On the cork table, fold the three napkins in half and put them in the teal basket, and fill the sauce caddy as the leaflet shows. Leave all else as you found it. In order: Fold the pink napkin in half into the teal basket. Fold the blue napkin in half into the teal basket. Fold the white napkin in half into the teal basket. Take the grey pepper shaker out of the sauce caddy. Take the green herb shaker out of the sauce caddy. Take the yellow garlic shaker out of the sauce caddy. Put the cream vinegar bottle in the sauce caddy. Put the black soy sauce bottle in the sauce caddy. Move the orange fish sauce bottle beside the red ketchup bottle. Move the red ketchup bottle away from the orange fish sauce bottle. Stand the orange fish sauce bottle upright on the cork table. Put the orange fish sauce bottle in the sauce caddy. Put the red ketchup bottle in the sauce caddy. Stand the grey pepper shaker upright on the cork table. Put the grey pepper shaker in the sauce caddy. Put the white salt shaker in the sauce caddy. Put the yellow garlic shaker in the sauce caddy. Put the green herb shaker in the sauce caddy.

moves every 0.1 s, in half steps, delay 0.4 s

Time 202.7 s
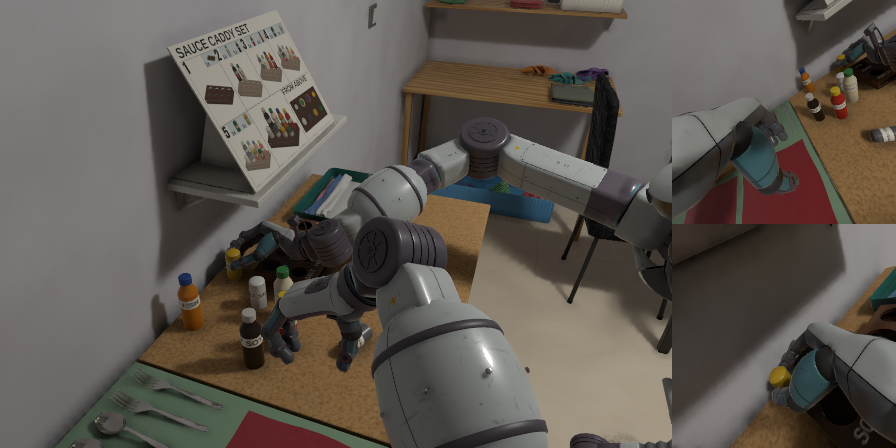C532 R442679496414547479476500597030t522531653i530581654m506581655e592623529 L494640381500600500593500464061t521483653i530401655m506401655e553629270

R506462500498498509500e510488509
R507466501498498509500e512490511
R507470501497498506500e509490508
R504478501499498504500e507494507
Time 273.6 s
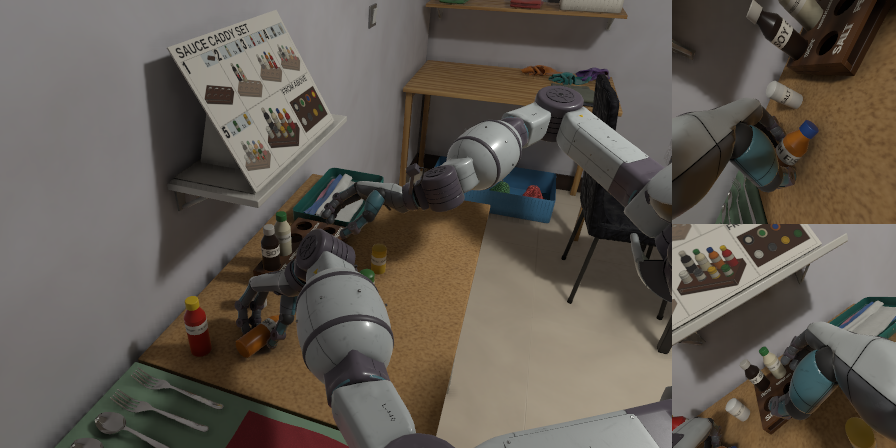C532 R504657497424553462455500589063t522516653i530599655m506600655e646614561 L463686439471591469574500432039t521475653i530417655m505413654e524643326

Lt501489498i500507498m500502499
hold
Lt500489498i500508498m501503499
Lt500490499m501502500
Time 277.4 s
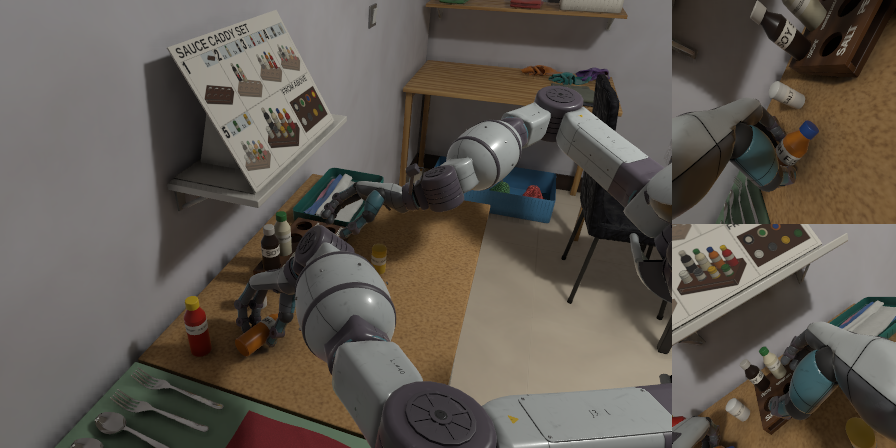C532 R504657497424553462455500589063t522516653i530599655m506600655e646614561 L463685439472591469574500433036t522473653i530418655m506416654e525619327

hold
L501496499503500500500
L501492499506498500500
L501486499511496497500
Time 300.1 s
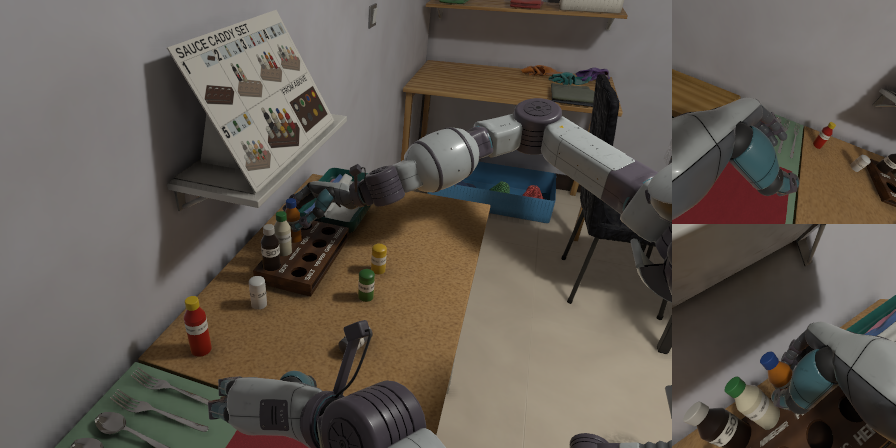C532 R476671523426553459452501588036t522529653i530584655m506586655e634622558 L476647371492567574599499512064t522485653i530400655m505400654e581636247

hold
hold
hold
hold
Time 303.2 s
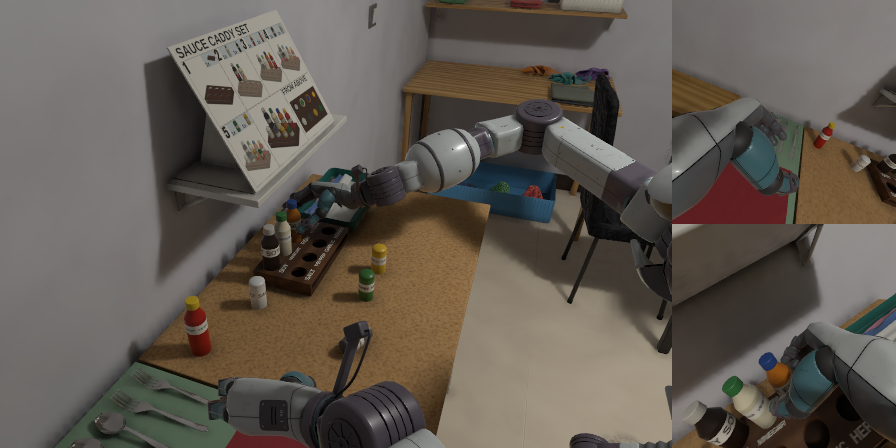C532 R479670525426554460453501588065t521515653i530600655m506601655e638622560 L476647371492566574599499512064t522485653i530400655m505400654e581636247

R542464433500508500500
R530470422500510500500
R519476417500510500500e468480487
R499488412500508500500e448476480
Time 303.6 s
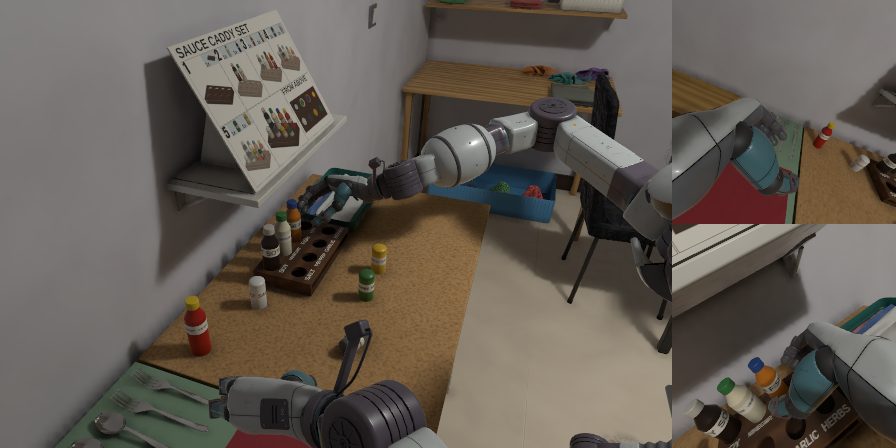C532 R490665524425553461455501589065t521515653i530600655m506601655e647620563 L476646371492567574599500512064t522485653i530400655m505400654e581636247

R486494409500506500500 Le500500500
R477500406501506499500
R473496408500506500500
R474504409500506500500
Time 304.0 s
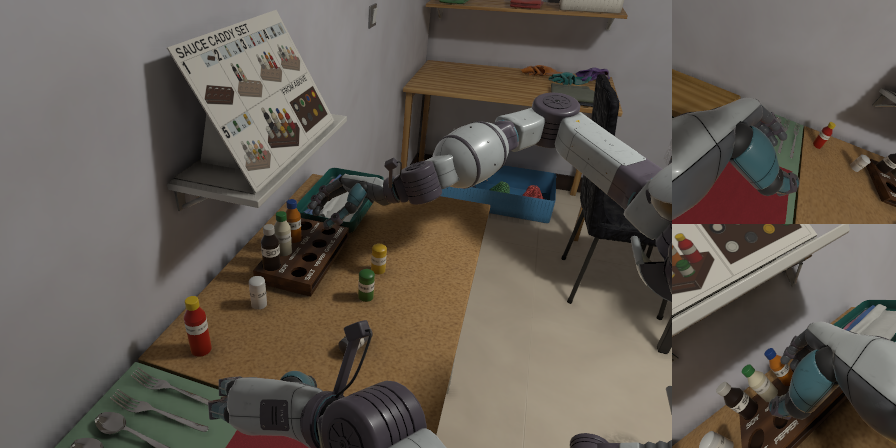C532 R496659509422553466461501592065t521515653i530600655m506601655e642617560 L476646371492567574599499512064t522485653i530400655m505400654e580637247

R474500409500506500500
R474502409500506500500e417490449
R473500408500506500500e417488443
R470502411500506500500e419488440
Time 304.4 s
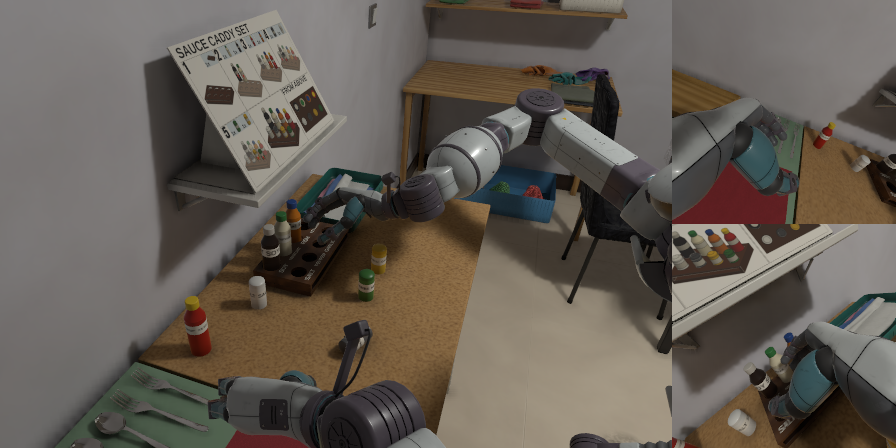C532 R490659488421553470465500594065t521515653i530600655m506601655e625614553 L476647371492567574599499512064t522485653i530400655m505400654e581636247

R465504417500506500500e419494435
R455508424500506500500e420498430
R447510428500506500500
R439512434500508500500
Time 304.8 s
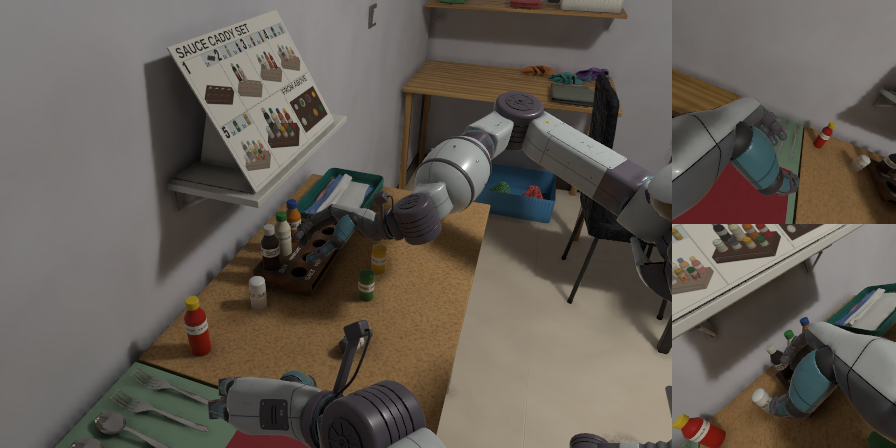C532 R486659472420553474469500595065t521515653i530600655m506601655e608612542 L476647371492567574599499512064t522485653i530400655m505400654e581636247

R435514438500508500500
R433514440500506500500
R433516440500506500500e440514424
R429516447500506500500e442516421
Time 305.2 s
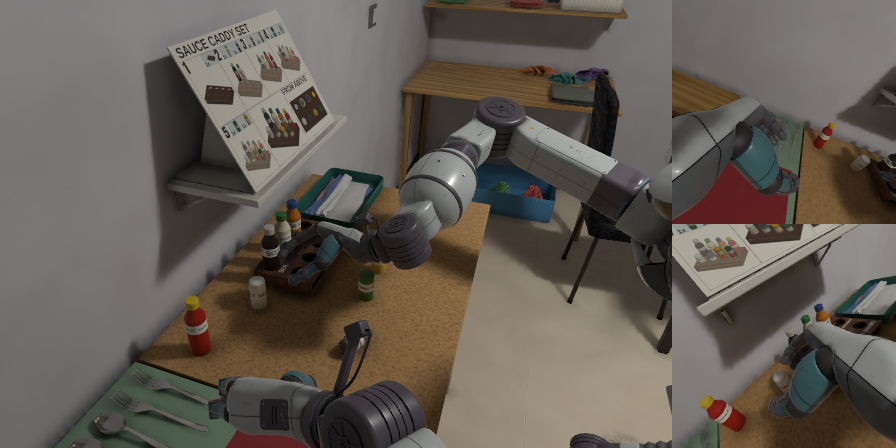C532 R476661457419553477473500596065t521515653i530600655m506601655e593613527 L476647371492567574599499512064t522485653i530400655m505400654e581636247

R428522454e451520429
R430522467e462522441
R439524477e468524449
R455516487e478516464
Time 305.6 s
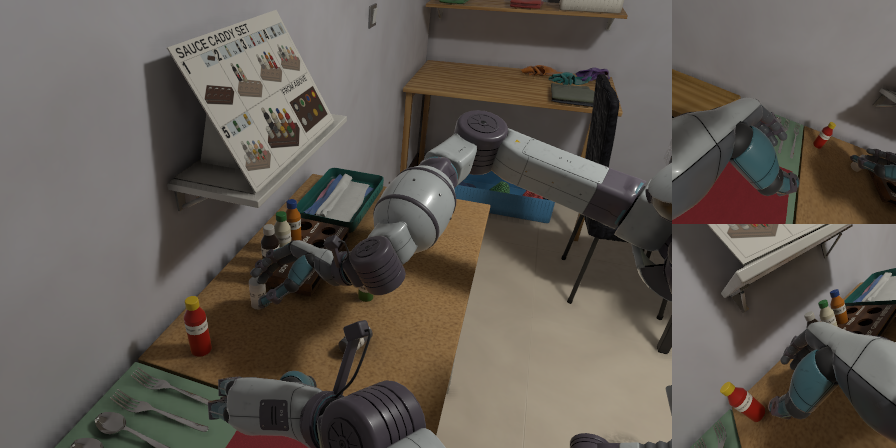C532 R460664444418554482478500598065t521515653i530600655m506601655e580616511 L476647371492567574599499512064t522485653i530400655m505400654e580636247

R471510493
R489504498
hold
R501500501
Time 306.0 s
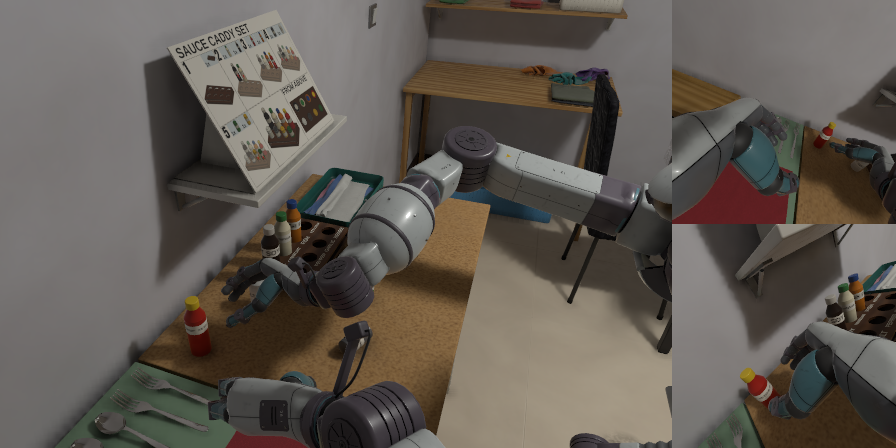C532 R448668438418554482479501598065t521515653i530600655m506601655e573620500 L476647371492567574599499512064t522485653i530400655m505400654e581636247

hold
R497500500
R490504499
R483506495
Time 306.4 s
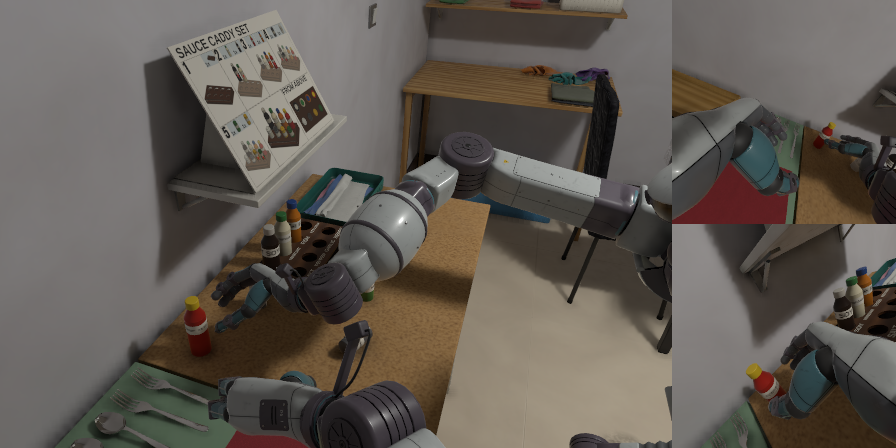C532 R446669438418554482479500598065t521515653i530600655m506601655e572621499 L476646371492567574599500512064t522485653i530400655m505400654e581636247

R473512494
R464514492501502501500
R460518491
R460516491
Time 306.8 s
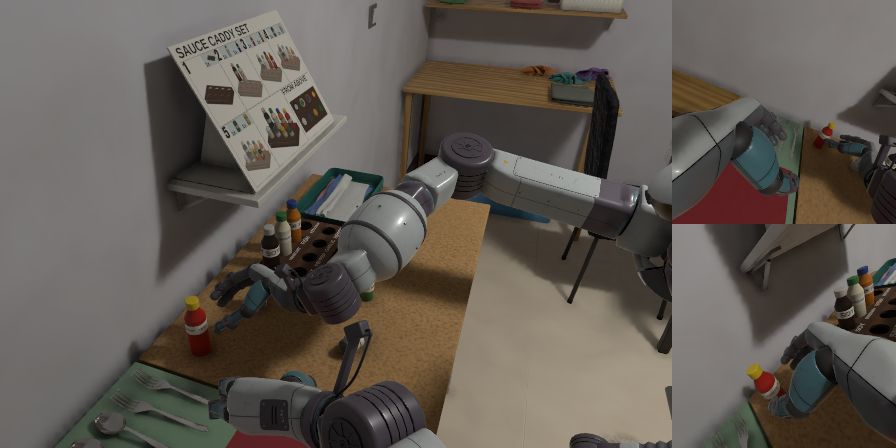C532 R444670437418554482479500598065t521515653i530600655m506601655e572622498 L476647371492567574599500512064t522485653i530400655m505400654e581636247

R469512493
R477508495
R489504498
hold
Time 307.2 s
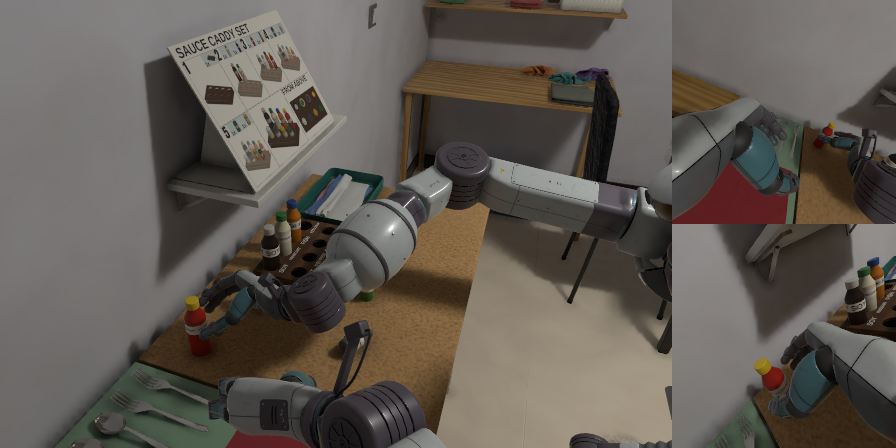C532 R436673435417554483480500598065t521515653i530600655m506601655e568625491 L476647371492567574599499512064t522485653i530400655m505400654e580636247

hold
hold
Rt500506500i500497500m500496500
Rt500507500i500495500m500495500
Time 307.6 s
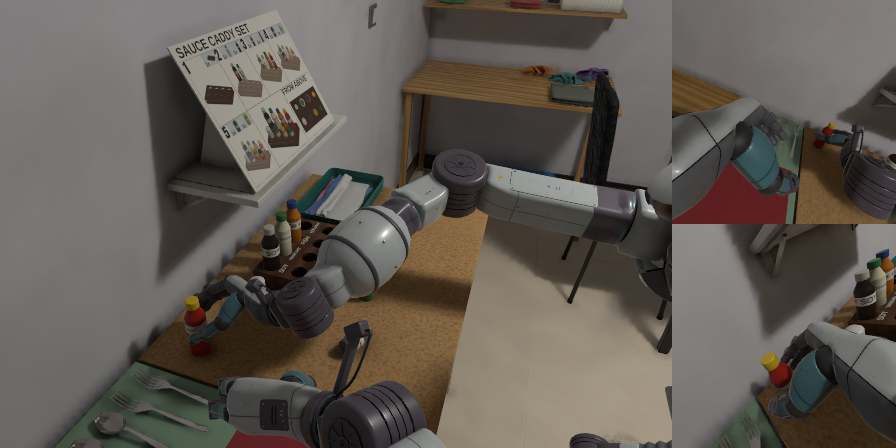C532 R433674435417553483480500598065t521515653i530600655m506601655e567627489 L476647371492567574599500512064t522485653i530400655m505400654e581636247

Rt500507500i500495500m500494500
Rt500505500i500494500m500494500
Rt500504500i500494500m500494500
Rt500503500i500494500m500494500
Rt500504500i500494500m500494500
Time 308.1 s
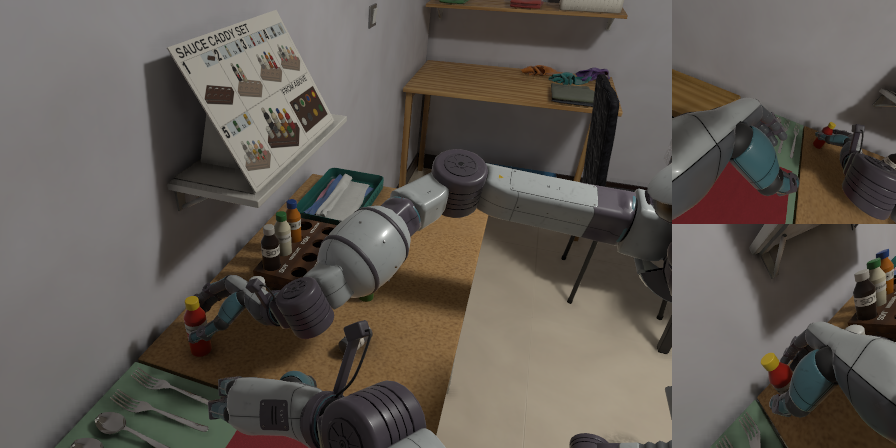C532 R433674435417553483480500598054t521521654i530596655m506596655e567627489 L476647371492567574599499512064t522485653i530400655m505400654e581636247

Rt500504500i500494500m500494500
Rt500505500i500494500m500494500
Rt500500499i500494500m500498500
Rt500503499i500498499m500498499
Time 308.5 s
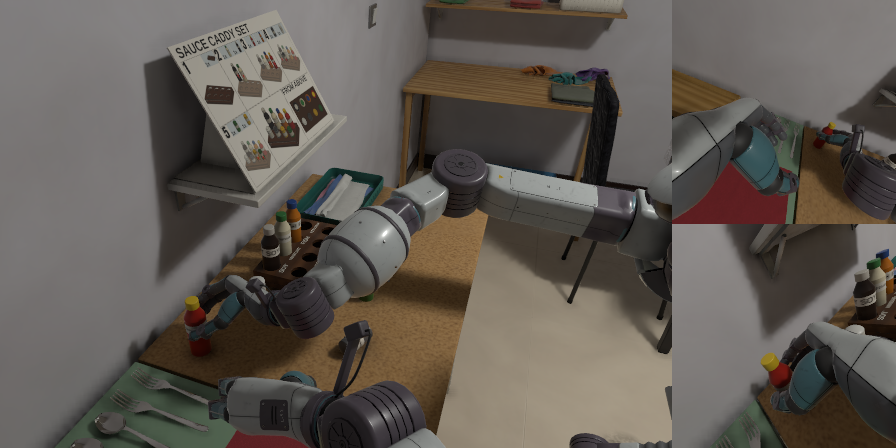C532 R433674435417553483480500598041t521526654i530588655m506588655e567627489 L476647371492567574599499512064t522485653i530400655m505400654e581636247

Rt501509498i500495498m500497498
Rt501515497i500493498m500496498
Rt501516497i499492498m500495498
Rm500495499
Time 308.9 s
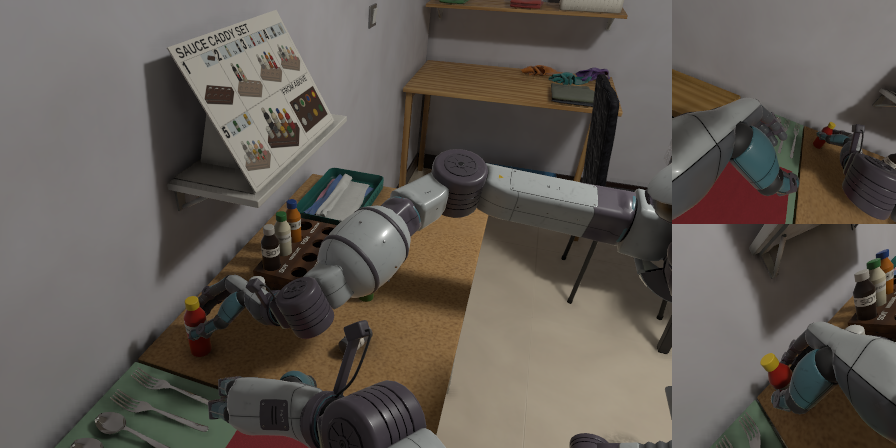C532 R433674435417553483480500598038t521526653i530584655m506585655e567627489 L476647371492567574599499512064t522485653i530400655m505400654e581636247

Ri499491498
hold
hold
hold
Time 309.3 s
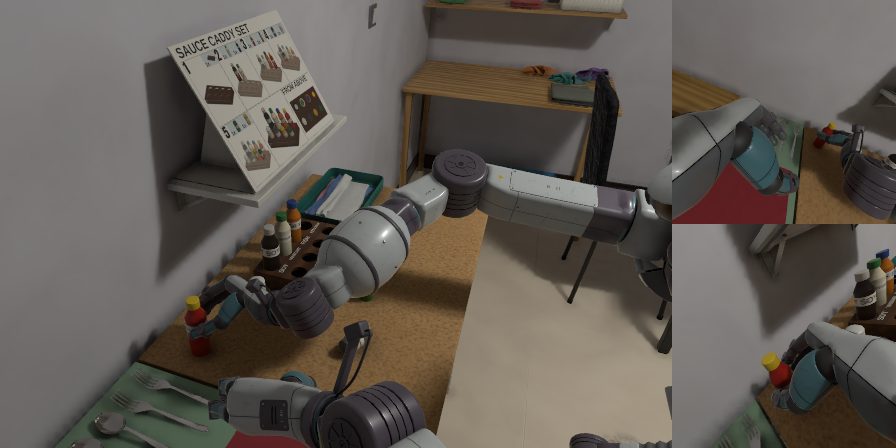C532 R433674435417553483480500598036t521528653i529584654m506585655e567627489 L476647371492567574599499512064t522485653i530400655m505400654e581636247

hold
hold
hold
R500498500
R500494500
R500490500
R500490500
R500492500
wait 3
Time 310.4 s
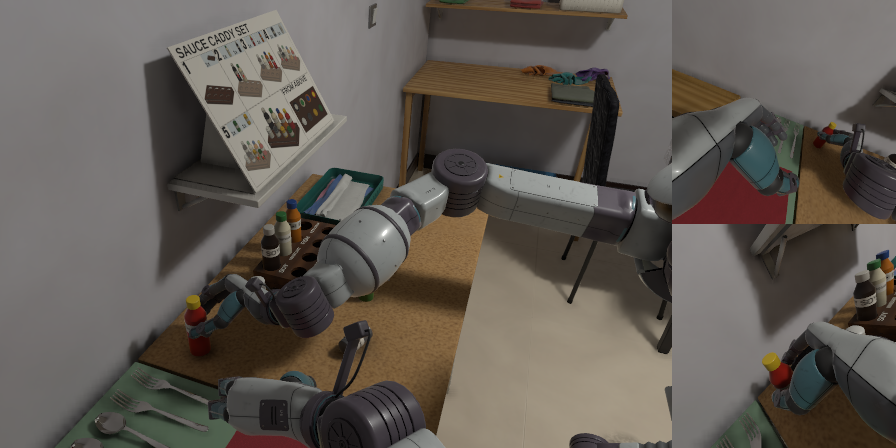C532 R433673435417553483480500598036t521528653i529584654m506585655e567626489 L476647371492567574599499512064t522485653i530400655m505400654e581636247

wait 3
R504494501
R511488502
R523476505
R536470505
R547466508
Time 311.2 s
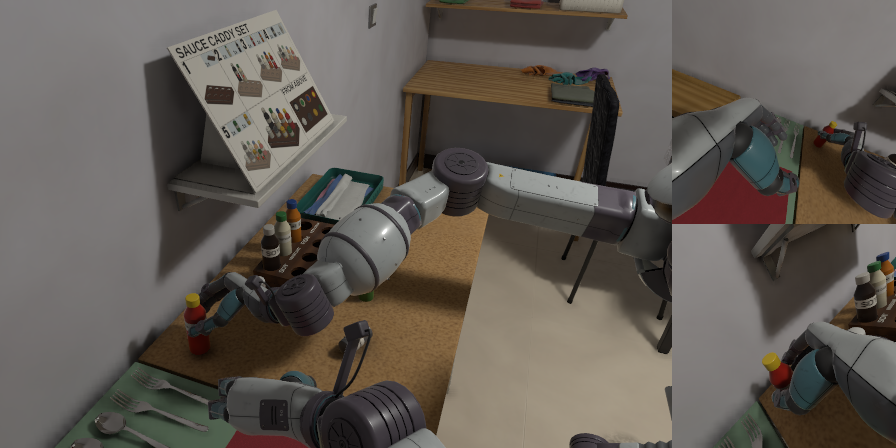C532 R433672435417553483480500598036t521528653i529584654m506585655e568626489 L476647371492567574599499512064t522485653i530400655m505400654e581636247

R557470511
R561474513
R563476514
R563480517e526476543
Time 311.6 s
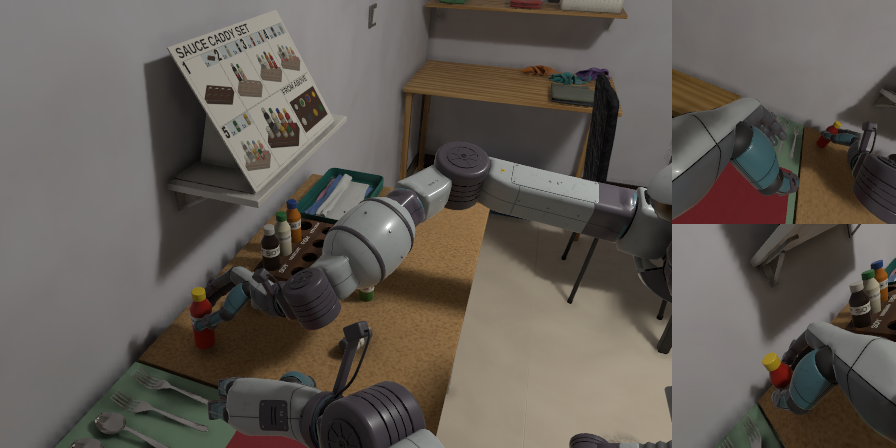C532 R438667436417553483480500598036t521528653i529584654m506585655e570622494 L476647371492566574599499512064t522485653i530400655m505400654e581636247

R559480521e531476547
R557486530500498500500e534476549
R553492540499496499500
R549494547499496499500
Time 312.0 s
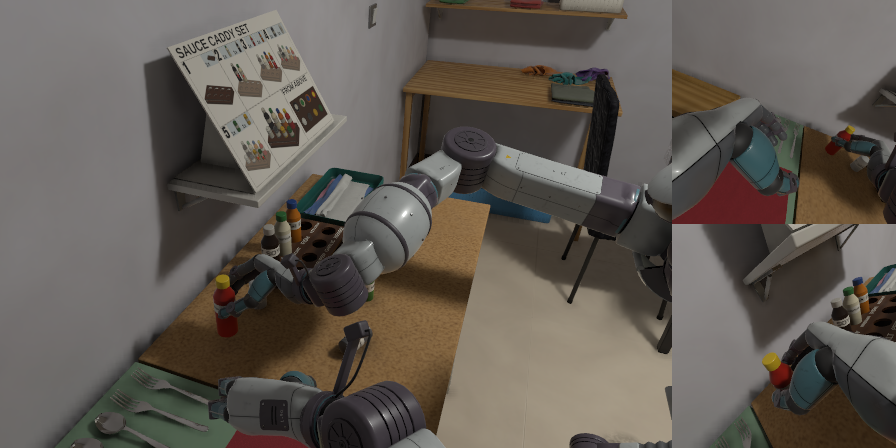C532 R453662439417553483480499598036t521528653i529584654m506585655e576617504 L476647371492566574599499512064t522485653i530400655m505400654e581636247

R546496553500496500500
R546498553500494500500
R546498553
R546496553500494500500
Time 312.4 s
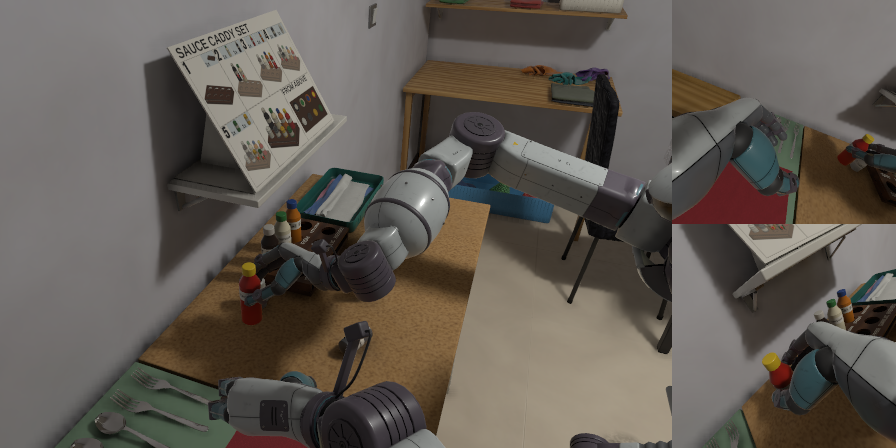C532 R462660445417553482478500598036t521528653i529584654m506585655e583613515 L476647371492566574599499512064t522485653i530400655m505400654e581636247

R544498553
R541498556501496499500e555492553
R539498555500494497500e559494554
R537496558500494500500e561498552
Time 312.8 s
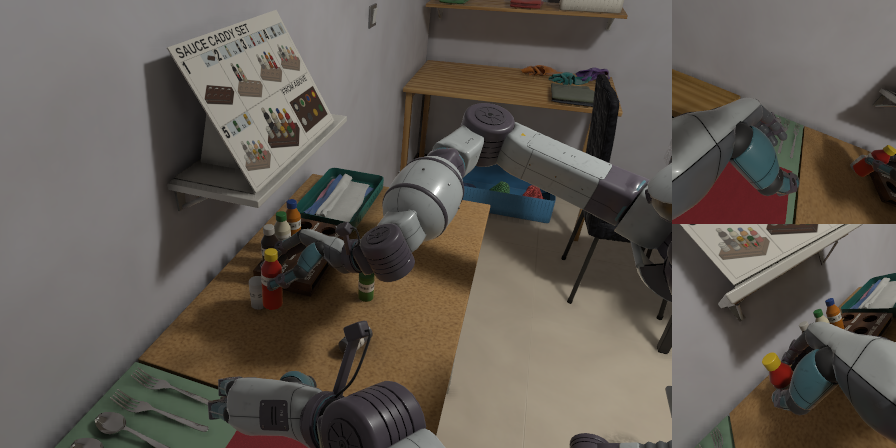C532 R472659456418553479475500597036t521528653i529584654m506585655e593613528 L476647371492566574599499512064t522485653i530400655m505400654e581636247

R533498562500494500500e560504549
R527498565500494500500e565504551
R526500567499494499500e566502546
R523500567500494500500 Le500500500
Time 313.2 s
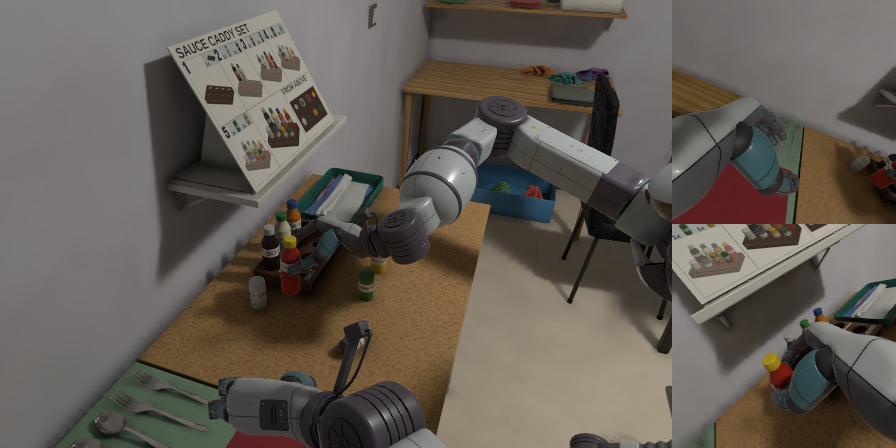C532 R481659467419553476471500596036t521528653i529584654m506585655e605612539 L476647371492566574599499512064t522485653i530400655m505400654e581636247

R523500567500494500500
R520494567500494500500
R525504568501494499500
R522500568500494500500
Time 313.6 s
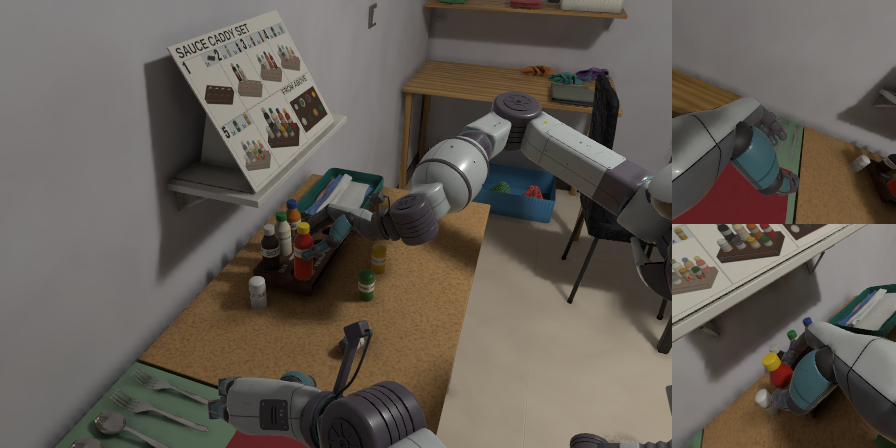C532 R487659482420553472467500594036t521528653i529584654m506585655e618613548 L476647371492567574599499512064t522485653i530400655m505400654e580637247

R522498568500494500500
R522498568500494500500
R522498568500494500500e562508524
R520500567500494500500e565506524
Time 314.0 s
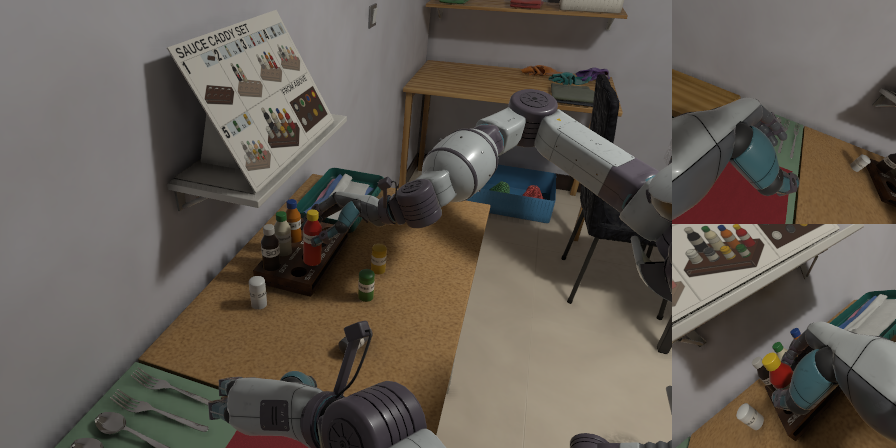C532 R491659495421553469463500593036t521528653i529584654m506585655e631615556 L476647371492567574599499512064t522485653i530400655m505400654e581636247

R520498567500494500500e560508520
R517502567500494500500e559508518
R512498567500494500500e550502513
R500502565500496500500
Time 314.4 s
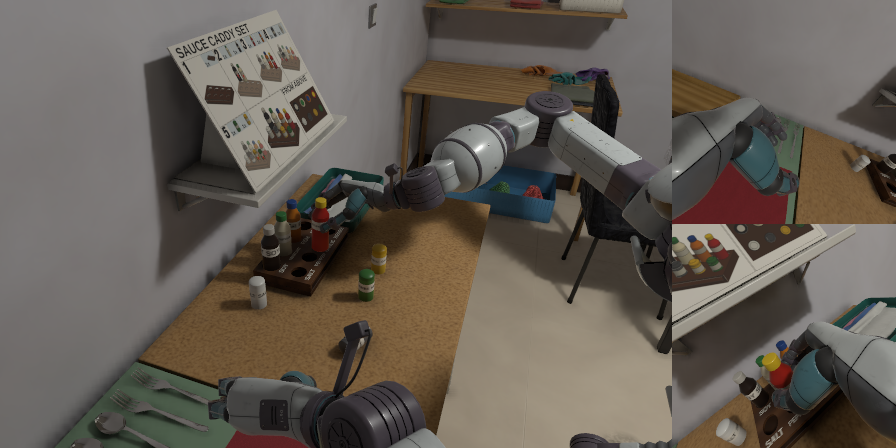C532 R495659507422553466460500592036t521528653i529584654m506585655e644617561 L476646371492566574599500512064t522485653i530400655m505400654e581636247

R489502563500498500500
R476504562
R469506561
R461508551e478494494
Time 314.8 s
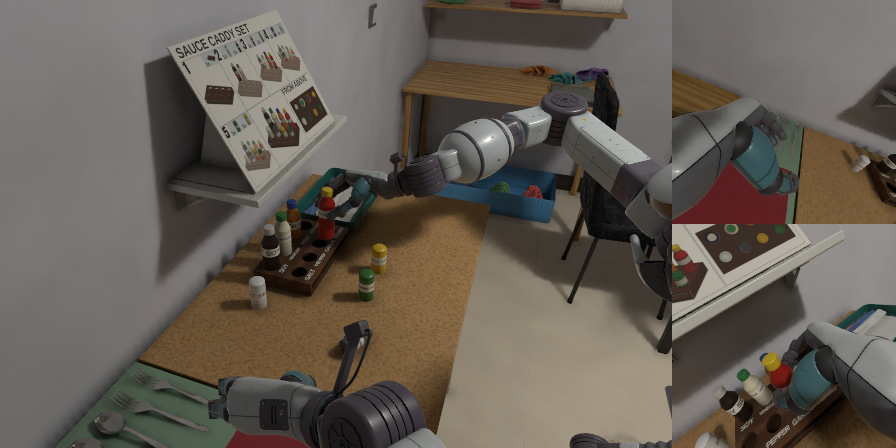C532 R498659522424553462455500589036t521528653i529584654m506585655e654618564 L476647371492567574599500512064t522485653i530400655m505400654e581636247

R454508539
R450506522
R452510511
R463506505
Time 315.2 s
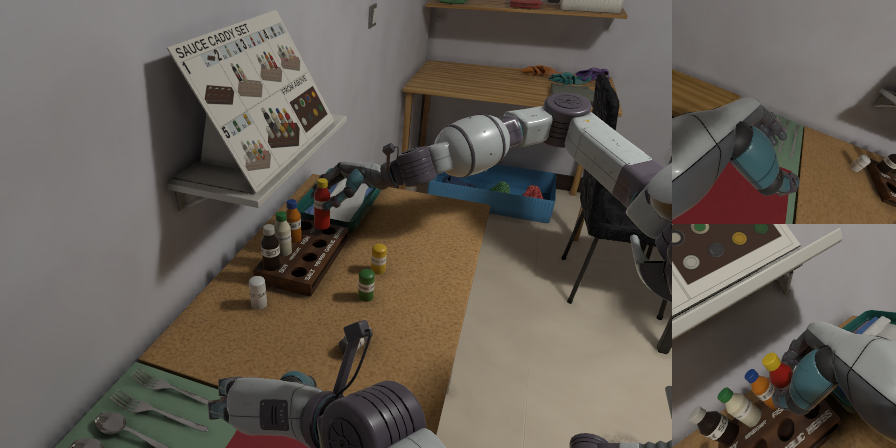C532 R493660533424553462455500589036t521528653i529584654m506585655e653619564 L476647371492567574599500512064t522485653i530400655m505400654e581636247

R477504501
R490500502
hold
hold
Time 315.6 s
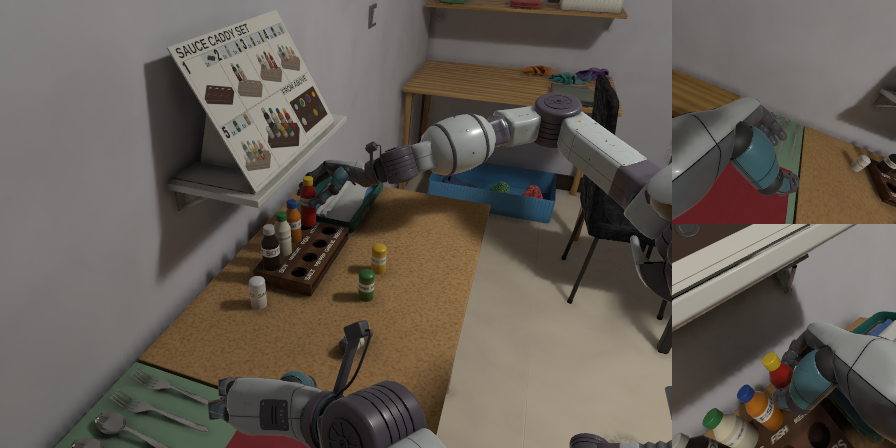C532 R483662538424553462455500589036t521528653i529584654m506585655e645619562 L476647371492567574599499512064t522485653i530400655m505400654e581636247

R501500499
hold
hold
R500500500
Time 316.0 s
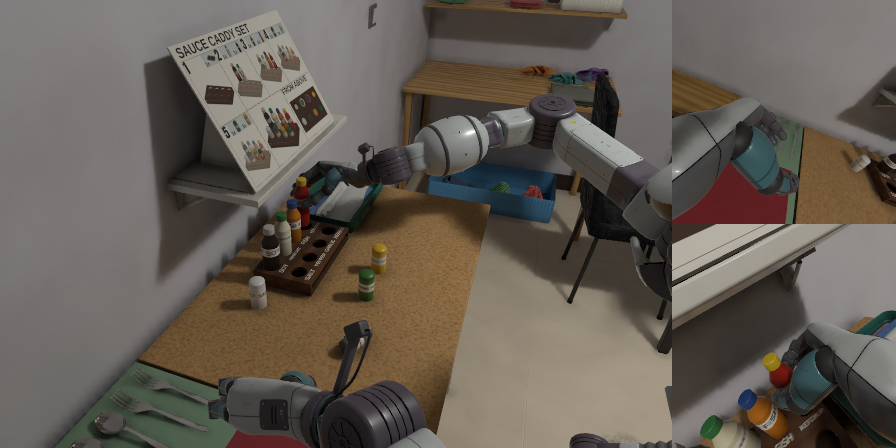C532 R481662538424553462455500589036t521528653i529584654m506585655e643619562 L476647371492567574599500512064t522485653i530400655m505400654e581636247

R501502499499500499500
hold
R501502499499500499500
R501504499
R500506500
R500508500
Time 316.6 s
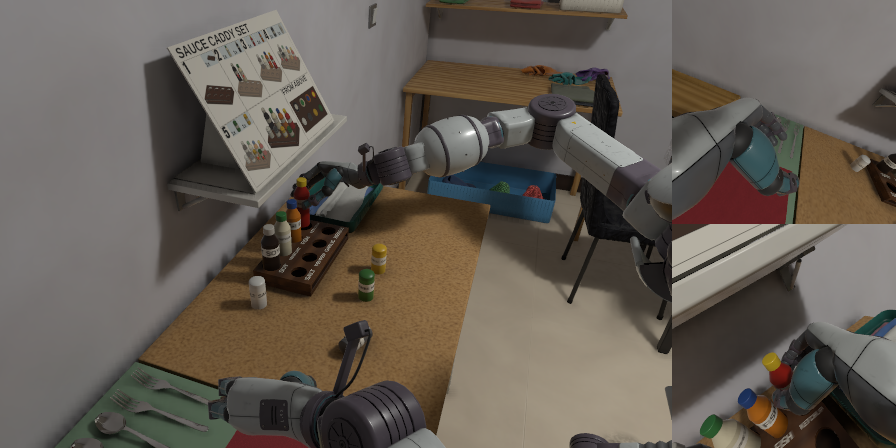C532 R481662538424553462455501589036t521528653i529584654m506585655e643619562 L476647371492567574599499512064t522485653i530400655m505400654e581636247

R500508500
R500508500
R500510500
R500512500
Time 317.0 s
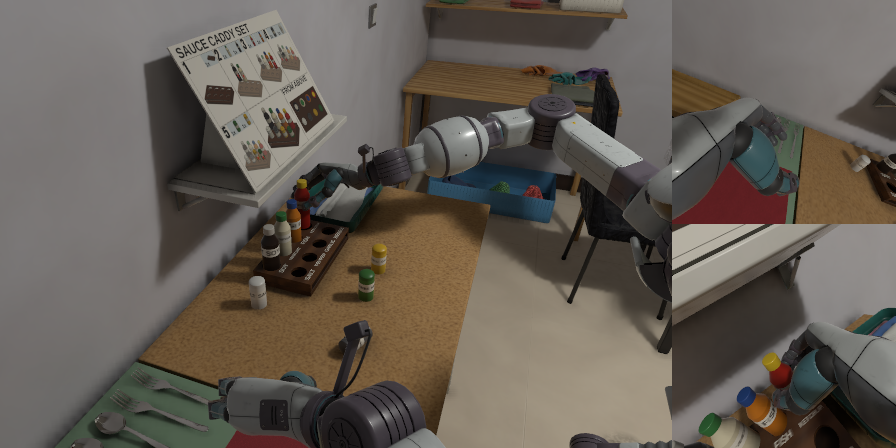C532 R481664538425553462455501589036t521528653i529584654m506585655e643620562 L476647371492567574599499512064t522485653i530400655m505400654e581636247

R500498500
hold
hold
Rt501513498i500491498m500494498
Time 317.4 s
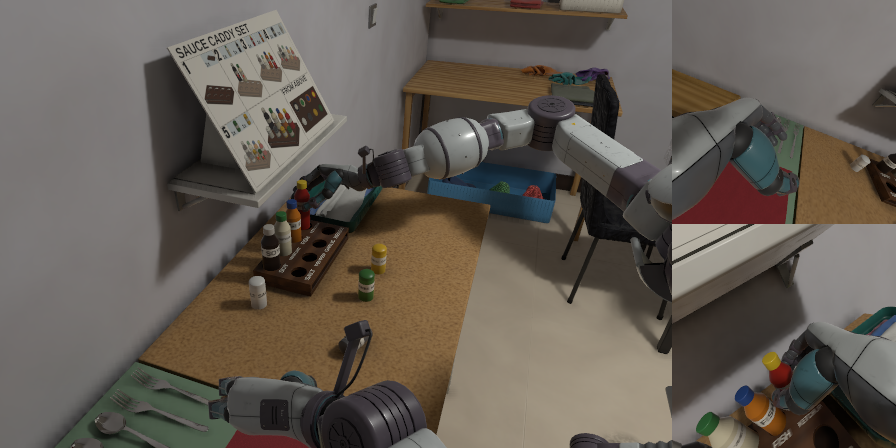C532 R482665538424553462455501589035t522529653i529584654m506585655e643621562 L477646371492567574599500512064t522485653i530400655m505400654e581636247

hold
R500500500
hold
R500498500
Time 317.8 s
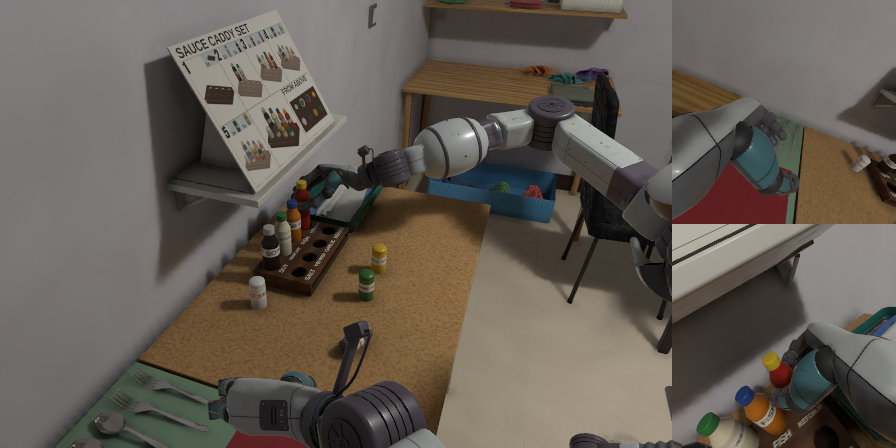C532 R481664538424553462455501589036t521528653i529584654m505585655e643620562 L476647371492567574599499512064t522485653i530400655m505400654e581636247

R503496500501500499500
hold
R501496501501500499500
R500502500
R500504500
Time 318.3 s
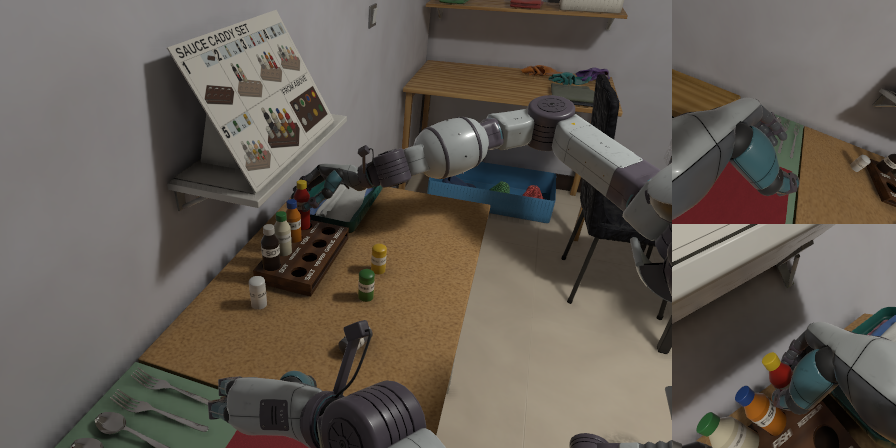C532 R481664538425553462455501589036t521528653i530584654m505585654e643620562 L476647371492567574599499512064t522485653i530400655m505400654e581636247

R500508500
R500508500
R500510500
R500508500
